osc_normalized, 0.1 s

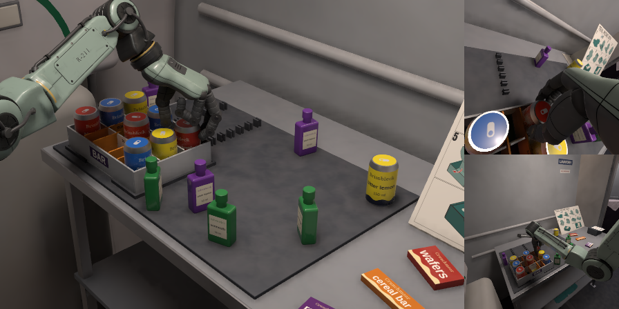R 590 -150 950, 0 1 -100, 34 -94 -1, 46, tips 19 22 149, 31 86 150, 8 87 150, -13 51 67. Camera -464 -716 1556, 80 36 -49, 40 -91 -1

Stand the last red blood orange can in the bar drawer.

[0.001, 0.000, -0.003, 0.000, 0.000, 0.000, 0.16, 0.000, -0.006, 0.001, 0.001, 0.006, 0.001, 0.000, 0.000, 0.000, 0.000, 0.000, 0.000]
